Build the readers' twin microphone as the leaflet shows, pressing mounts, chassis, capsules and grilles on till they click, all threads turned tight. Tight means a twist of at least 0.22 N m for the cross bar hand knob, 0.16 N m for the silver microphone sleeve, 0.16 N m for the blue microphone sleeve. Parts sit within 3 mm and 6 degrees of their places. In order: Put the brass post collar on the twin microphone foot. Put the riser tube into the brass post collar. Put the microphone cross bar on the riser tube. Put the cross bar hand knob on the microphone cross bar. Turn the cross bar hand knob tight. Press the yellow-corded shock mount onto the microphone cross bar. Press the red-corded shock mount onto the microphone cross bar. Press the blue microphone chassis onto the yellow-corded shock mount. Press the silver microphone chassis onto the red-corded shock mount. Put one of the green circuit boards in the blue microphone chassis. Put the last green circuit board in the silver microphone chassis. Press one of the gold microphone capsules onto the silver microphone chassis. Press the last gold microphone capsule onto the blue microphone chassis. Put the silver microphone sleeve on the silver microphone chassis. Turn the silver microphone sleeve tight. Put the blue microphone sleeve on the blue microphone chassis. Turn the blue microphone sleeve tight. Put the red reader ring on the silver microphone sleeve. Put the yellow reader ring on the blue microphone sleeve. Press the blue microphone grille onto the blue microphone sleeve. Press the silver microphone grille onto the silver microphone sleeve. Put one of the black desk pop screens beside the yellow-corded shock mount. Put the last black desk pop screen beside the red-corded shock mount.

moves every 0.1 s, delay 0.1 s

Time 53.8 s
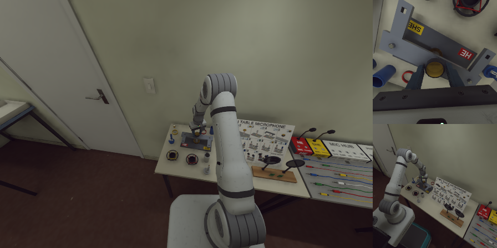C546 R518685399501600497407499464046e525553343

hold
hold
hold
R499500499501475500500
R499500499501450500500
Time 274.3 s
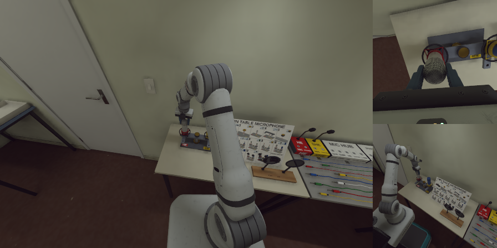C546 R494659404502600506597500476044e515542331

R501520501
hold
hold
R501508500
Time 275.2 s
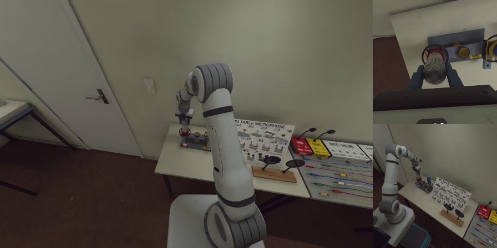C546 R495659403502600507597500475044e515541330

R500498500499500500509
hold
hold
hold
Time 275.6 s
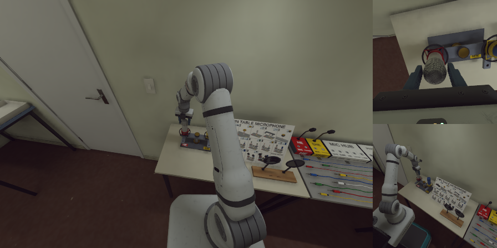C546 R495658403502600506597500475053e515541330

hold
R501489499
R501479499
R500472500
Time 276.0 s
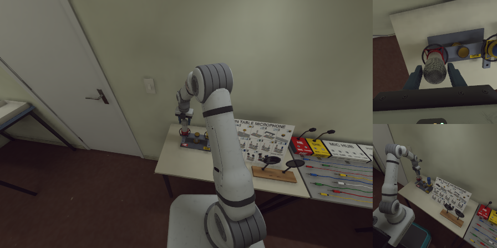C546 R495656403502600506597500475053e516539328

R502475499
R509481496
R521488491499499500503
R535491485
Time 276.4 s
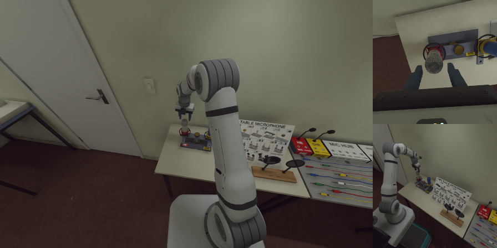C546 R497647402502600506597500475053e519535324

R546492481499499500505
R552492478499499500500
R554494477499499500506
R553497477
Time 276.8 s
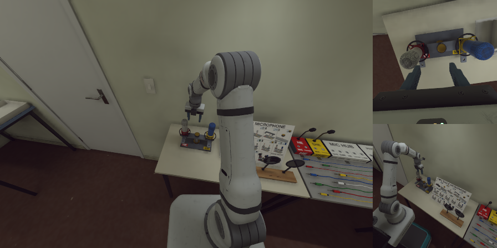C546 R516643395501600504597500477065e529528317

R554498477500499500505
R554499478
R554501477499499499506
R553504477
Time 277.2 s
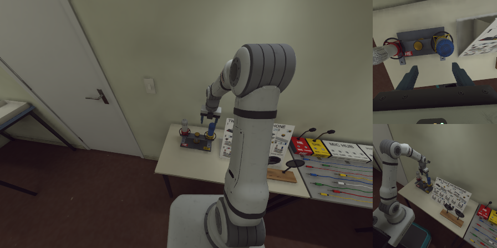C546 R538643386500600505598501478076e538524311

R553505478499499500506
R554506478499499500500
R554506478499499500506
R553507477499499499500
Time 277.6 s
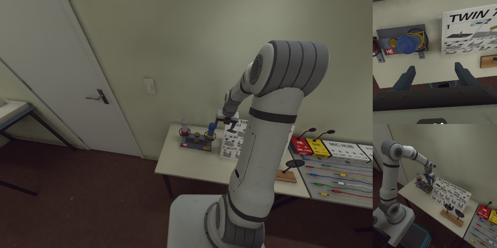C546 R560645377500600503598501480088e547523307

R553508478499499499506
R554508478
R554508478499500499505
R554508478499499499500
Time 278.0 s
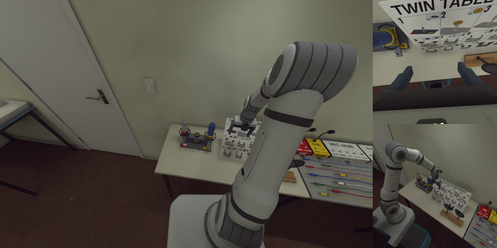C546 R582648368500600503598500481100e557524305

R553507478499499500505
R554506478
R554506477499500499503
R554505478499499499500
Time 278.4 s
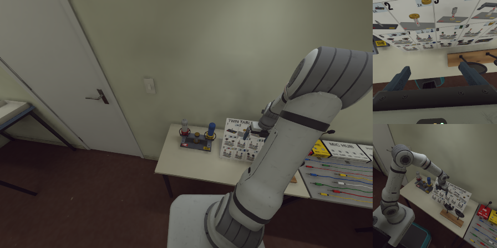C546 R604651359499600502598501482109e567526304

R553505478
R554504478
R554504477
R554504478
